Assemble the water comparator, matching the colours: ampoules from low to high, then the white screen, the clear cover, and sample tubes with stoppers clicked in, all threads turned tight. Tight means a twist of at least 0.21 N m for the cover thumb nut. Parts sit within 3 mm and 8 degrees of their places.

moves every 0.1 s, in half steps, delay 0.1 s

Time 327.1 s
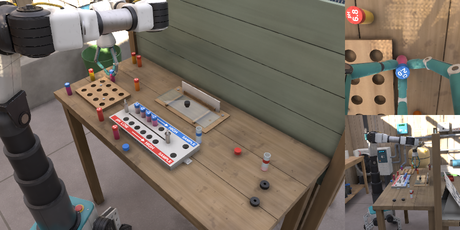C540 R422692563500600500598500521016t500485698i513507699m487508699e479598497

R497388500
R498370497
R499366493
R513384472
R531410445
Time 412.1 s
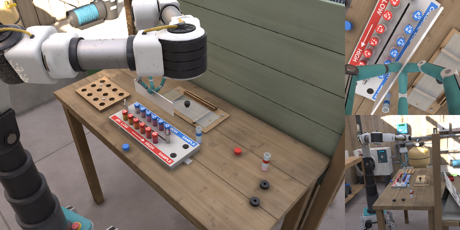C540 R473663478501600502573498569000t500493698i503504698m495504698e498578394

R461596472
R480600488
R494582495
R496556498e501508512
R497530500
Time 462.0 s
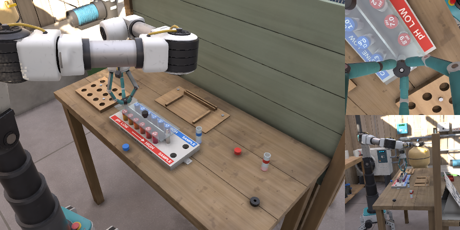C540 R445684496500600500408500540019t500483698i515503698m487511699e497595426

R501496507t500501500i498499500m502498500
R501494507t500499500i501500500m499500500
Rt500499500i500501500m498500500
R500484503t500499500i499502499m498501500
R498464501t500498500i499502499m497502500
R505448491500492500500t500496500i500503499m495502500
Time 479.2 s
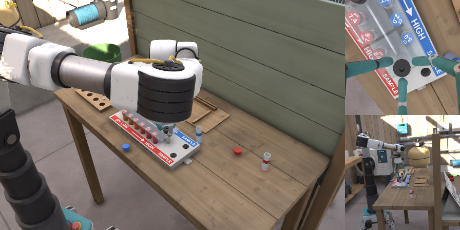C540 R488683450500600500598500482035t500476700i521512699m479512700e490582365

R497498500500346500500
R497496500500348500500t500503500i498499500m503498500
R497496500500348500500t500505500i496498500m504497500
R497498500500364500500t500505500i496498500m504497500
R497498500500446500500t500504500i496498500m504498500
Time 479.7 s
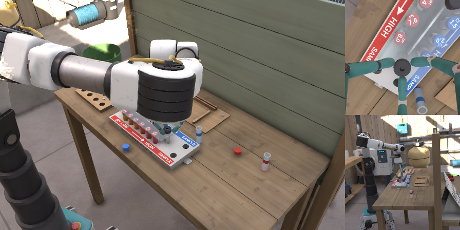C540 R488682450500600500559500581028t500480700i518511699m482510700e490582365

R497498500500542500500t500503499i497498499m504498499
R497496500500614500500t500513495i485491494m516491494
R496498501500644500500t500521492i475486489m525485489
R496496501502652499500t500521492i474486489m524485489
R496496501502654499500t500522492i472485488m526485488
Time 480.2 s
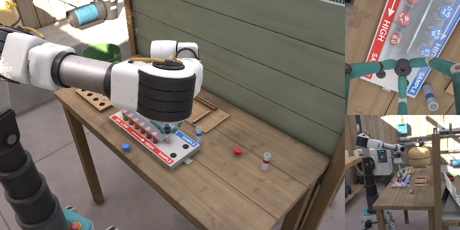C540 R488683449500600500592500539020t500484698i515509698m486508699e490582365

R497496502502654499500t500523492i471484487m528484487
R498496501500652500500
R500496503500652500500
R500496503500652500500
R498496501502654499500t500522492i473484488m527485488
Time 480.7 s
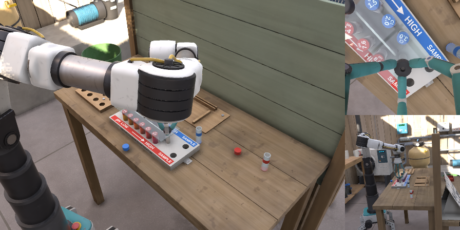C540 R487683450500600500582500443020t500484698i515509698m486507699e490582365

R500496500502654499500
R500496500502654499500
R500496500500654500500
R500496500500654500500
R500496500500654500500t500521493m527486488
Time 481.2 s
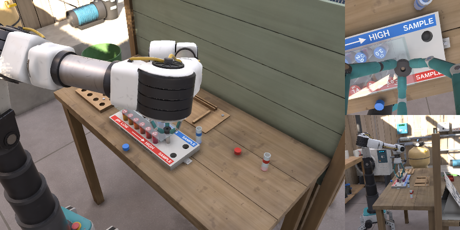C540 R487683450500600500473500404020t500484698i515509698m486507699e490582366

R500496497500652500500
R500496497500652500500
R500496497500652500500t500520493i474485489m526486488
R499496498499654498500
R498496497499654498500
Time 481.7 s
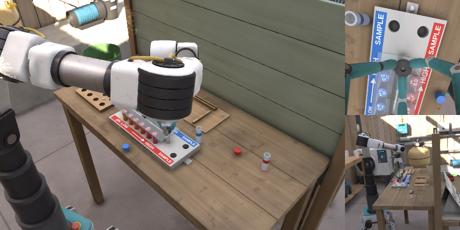C540 R488683450500600501404500472020t500484698i515509699m486508699e490581366

R498496497500654500500
R498496497500654500500t500518494i475485489m524486489
R498496497500654500500t500514495i481489492m519489492
R496496498500652500500t500505499i493496498m506496498
R496496498500644500500t500499500i501500500m499500500
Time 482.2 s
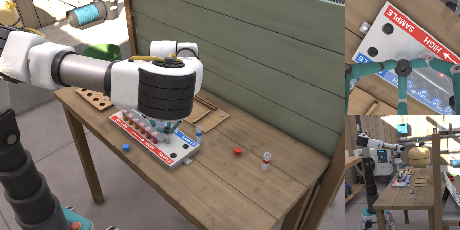C540 R488683450500600500434500575020t500484698i516509699m486508699e490581366

R496496498500604500500t500499500i501501500m499500500
Rt500499500i501501500m499501500
Rt500498500i501501500m498501500
R496498501t500495500i503502500m495502500
Rt500495500i503502500
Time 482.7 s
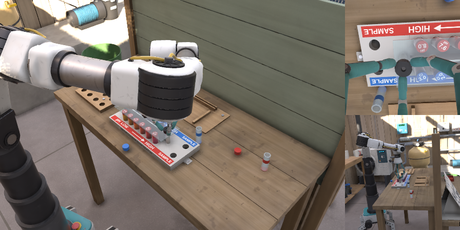C540 R488683450500600500484500599027t500480699i518511699m483510699e490581366

Rm497502500
Re497502492
hold
hold
R497498500500450500500t500499500
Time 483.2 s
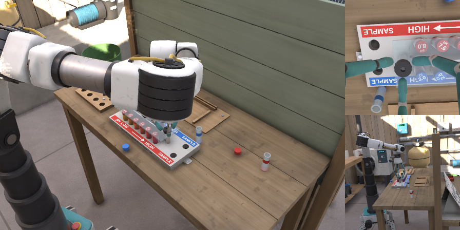C540 R488683450500600500484500599035t500476699i521512699m479512699e490582366

R497498500500400500500
R497498500500362500500
R497496500500352500500
R497496500500348500500
R496496501500348500500
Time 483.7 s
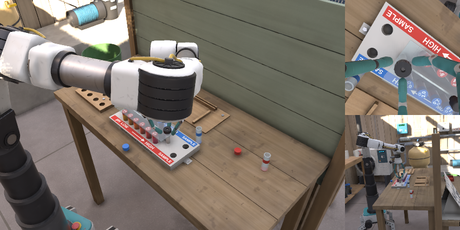C540 R488683450500600500413500550036t500475699i521512699m479512699e490582366

R496498501502348499500
R496498501502348499500
R497496500500346497500
R497496500499346498500
R497498500499346498500
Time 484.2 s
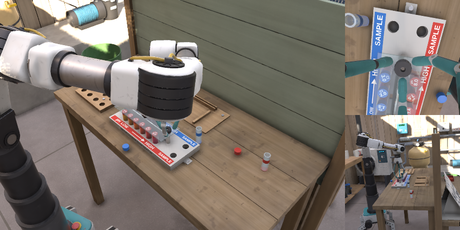C540 R488683450500600500412501453036t500475699i521512699m479512699e490581366

R497498500500348500500
R497498500500348500500
R497496500500348500500
R497498500500346500500
R497498500500346500500
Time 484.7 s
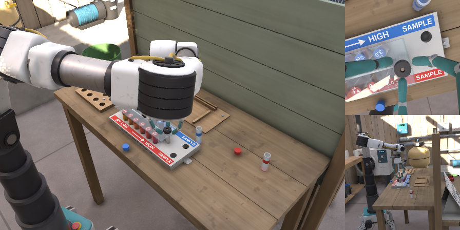C540 R488683450500600500515500401036t500475699i521512699m479512699e490581366

R496498498500346500500
R496496498499348498500
R497496500499348498500
R497498500500348500500
R497498500500346500500
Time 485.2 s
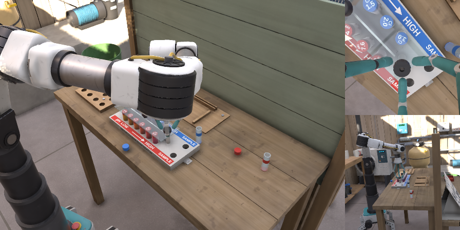C540 R488683450501600500596499471036t500475699i521512699m479512699e490581366

R497498500500346500500
R497496500500346500500
R497498500500348500500t500501500i498499500m502499500e499502496
R497498500500348500500t500504500i496498500m504498500
R497498500500364500500m504498500
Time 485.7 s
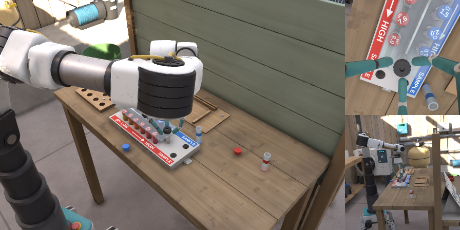C540 R488683450500600500567500574032t500477699i519511699m481511699e490581366

R497496500499446498500t500504500i496498500m504497500
R497496500499542498500t500504500i497498500m503498500
R496498501500614500500
R496498501500644500500t500504499i493496498m506496498
R496498501500652500500t500514495i480490492m519489492
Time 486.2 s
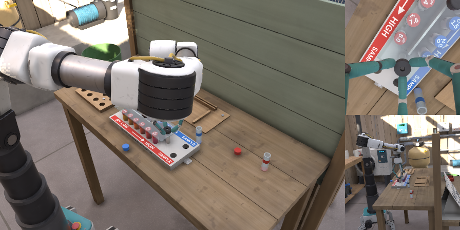C540 R488683450500600500581500558024t500481699i516509699m485509699e490581366

R497498500500654500500t500524490i469483485m530482485
R497498500502654499500t500525490i467482484m532482484
R498496501502652499500t500521492i471484487m529485487
R498496501502652499500t500523491i468481484m532484484
R498496501502654499500
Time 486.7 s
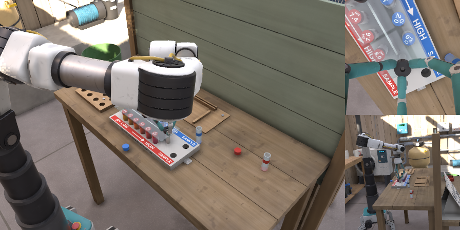C540 R488683450500600500588500452020t500483698i514509699m486507698e490581366

R498496501502654499500
R498496501500654500500
R500496500500652500500
R500496500500654500500m533484484
R500496500502654499500
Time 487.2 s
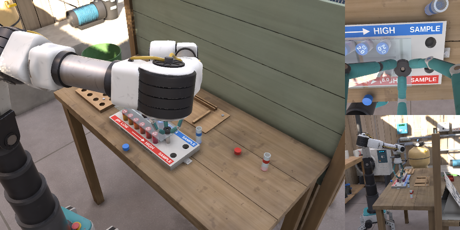C540 R487683450500600500495500400020t500484698i514509699m486507698e490581366

R500496500502654499500
R499496498502652499500
R499496498500652500500
R499496498500654500500
R499496498500654500500
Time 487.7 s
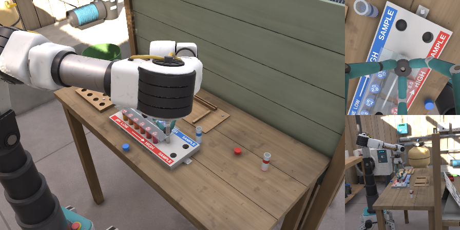C540 R488683450500600500408500461020t500484697i515509699m486508698e490581366

R499496498500654500500t500522492m533485485
R499496498500652500500
R496496498500652500500
R496496498500654500500t500517494i475485489m525488489
R496496498500654500500t500506498i491495497m509496497
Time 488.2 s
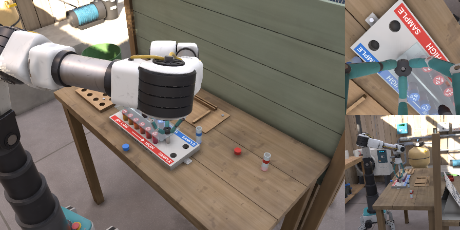C540 R488683450500600500418500558020t500484698i515509699m487508698e490581366

R496496498500638500500t500499500i500501500m499500500
R496496501500554500500t500499500i501501500m499500500
R496496501500458500500t500499500i501501500m498500500
R496498501500384500500t500498500i501501500m498501500
R497498500500356500500t500498500i502501500m498502500
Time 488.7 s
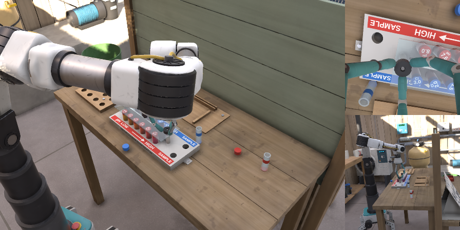C540 R488683450500600500443500582026t500481698i517510699m483509699e490581366

R497498500499348498500
R497498500499348498500t500499500i502501500m497502500
R497498500500346500500t500498501i502501500
R496498498500348500500t500497501m497501500
R497496500500348500500
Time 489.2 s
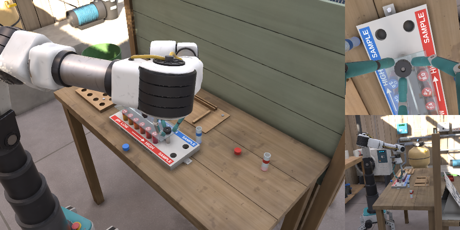C540 R488683450500600500401500485034t500477699i520512699m480512699e490581366

R497496500500348500500m499500501
R497496500500346500500
R497498500500346500500i501500500
R497498500500346500500t500499501
R496498501500348500500
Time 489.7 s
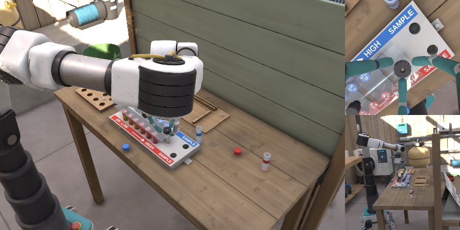C540 R488683450500600500461500408035t500476699i521512699m479512700e490580366

R496498501500348500500
R497498500502348499500
R497498500502346499500
R496496498500346500500
R497496500500346500500
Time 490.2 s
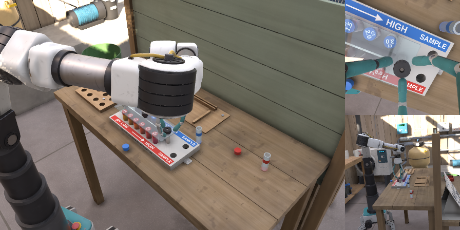C540 R488683450500600500574500433036t500475700i522512699m479512700e490580366

R497498500500348500500
R497498500500348500500
R497498500499348498500
R496496501499346498500
R496498501500346500500t500504500i498499501m503498500
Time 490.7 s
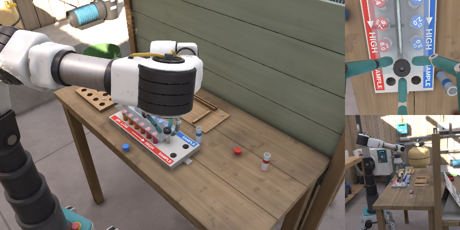C540 R488683450501600500593499537036t500475700i522512699m479512700e490580366

R497498500500346500500t500506500i496498501m505497500
R497498500500356500500t500506500i496498500m505497500
R497496500500398500500t500504500i495497500m504498500e499506496
R497496500500446500500t500508497i491495497m508495497
Rt500514495i484491494m516491494
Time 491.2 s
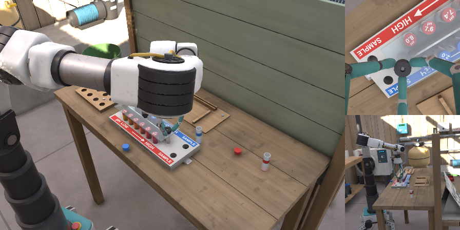C540 R488683450500600500530500595023t500482700i516509700m484508700e490580366

Rt500509496i490494495m512495495
Rt500509497i489493496m512495496
Rt500510497i488492495m514494495
Rt500514496i483489493m519492493
Rt500515495i481488492m520491492
R497494502
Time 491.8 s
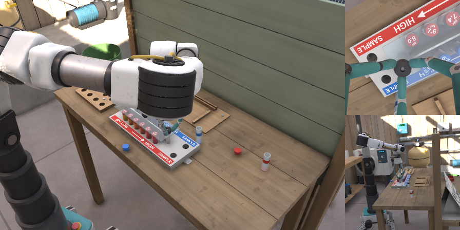C540 R488683450500600500528500596021t500483699i515509699m485507699e490581366

Ri482489492
hold
Rt500517494i479487491m522491491
Rt500520493i476485489m526489489
Rt500522491i473483487m529487487
hold
R496494501500526500500t500522492
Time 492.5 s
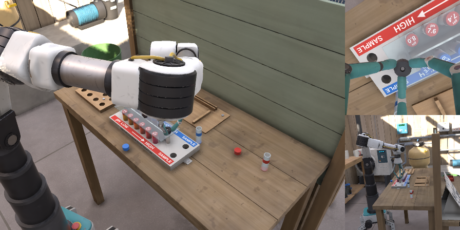C540 R488683450500600500528500596020t500483698i515508699m486507699e490581366

R496494501500574500500t500524492i470482486m531486486
R496494501500618500500t500525491i469482485m532485485
R495494504500642500500
R495494504500652500500t500524491i469483485m530485485
R495494504502654499500t500523491m530485486
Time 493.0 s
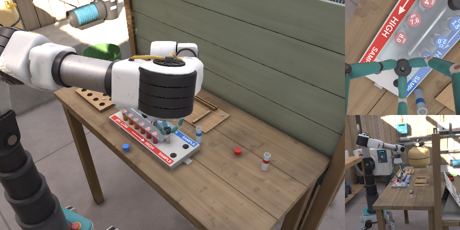C540 R488683450500600500574500567020t500484698i516508699m487508698e490581366

R497494502502654499500
R497494502502654499500
R498494504500654500500
R498494504500654500500t500524491i469482485m531485485
R500494503500654500500
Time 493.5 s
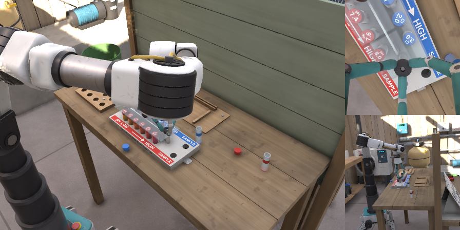C540 R487683450500600500593500463020t500484698i515508699m486508699e490581366

R500494503502656499500
R500494503502656499500
R500494503502656499500
R500494500502654499500
R500494500500654500500
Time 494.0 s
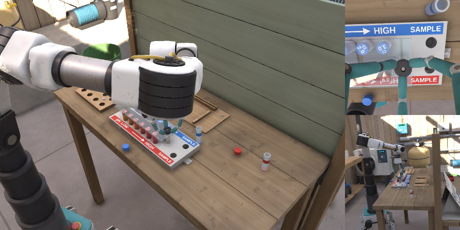C540 R487683450500600500495500400020t500484698i515508699m487508699e490581366

R500494500500654500500t500522492i469483485
R500494500500654500500
R499494498500654500500
R499494498500654500500t500521492i469483486m530485486
R499494498500654500500
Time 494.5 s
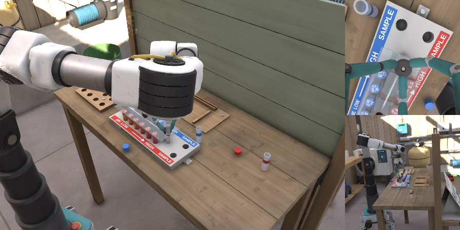C540 R488683450500600500408500461020t500484698i516509699m487508699e490581366

R497494500500654500500t500514496i478489491m521490491
R496494498499652498500m520490491
R496494498500652500500
R494496499500652500500t500507498i488494496m510495496
R494494499500654500500t500500499i499500500m501500500
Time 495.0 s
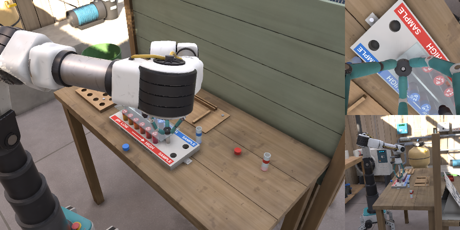C540 R488683450500600500418500557020t500484699i516509699m487509699e490581366

R496494501500600500500t500499500i501501500m499500500
R496496501500504500500i501501500m499501500
R496496501500416500500t500499500i501501500m499501500
R494498499500368500500t500499500i502502500m498501500e499502496
R497498500500352500500t500497499m497502500
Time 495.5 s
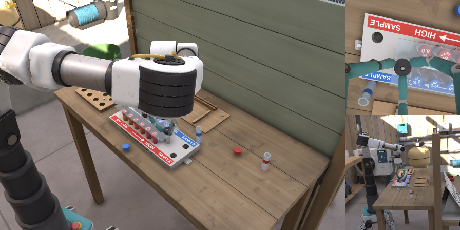C540 R488683450500600500443500582026t500480699i518510699m484510699e490581366

R497498500500348500500i502501500m498501500
R497498500499346498500
R496498498499346498500t500499501i501501500m498501500
R496498498500346500500t500498501m497501500
R497498500500348500500
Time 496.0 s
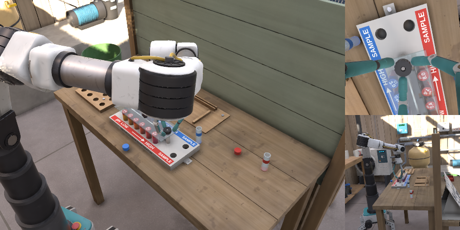C540 R488683450500600500400500496032t500478698i521511699m482512699e490581366

R497496500500348500500
R497496500500348500500
R497496500500346500500
R497498500500346500500
R497498500500348500500
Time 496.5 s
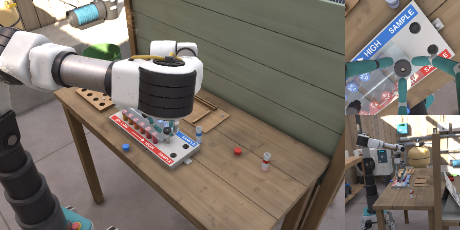C540 R488683450500600500461500408035t500476699i521512699m479512699e490581366

R497498500500348500500
R497498500500348500500
R497496500500346500500
R497496500500346500500
R497496500500346500500
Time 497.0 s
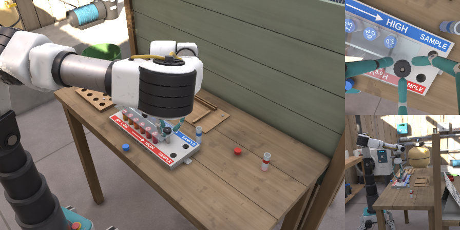C540 R488683450500600500566500425035t500476699i521512699m479512699e490581366

R497498500500348500500
R497498500500348500500
R497498500500348500500
R496498501500346500500
R496498501500346500500t500504500i496498500m504498500
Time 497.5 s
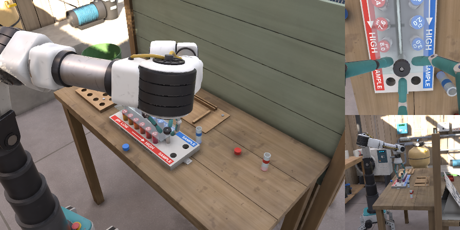C540 R488683450500600500593500537035t500476699i521512699m479512699e490580366

R496498501500346500500e499502496
R497498500500374500500i496498500m503498500
R497496500500422500500t500504500i496498500m503498500
Rt500503499i496498499m504497499
Rt500511497i487492495m514492495
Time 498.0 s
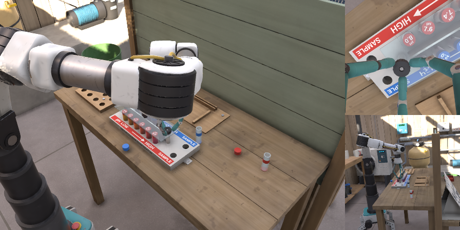C540 R488683450500600500529500596025t500480699i515509699m484510699e490581366

Rt500517494i478487491m522487491
Rt500518493i478487490m522487490
R497496500500508500500i478486490m522487490
R497496500500546500500m522487490
R497496500500590500500
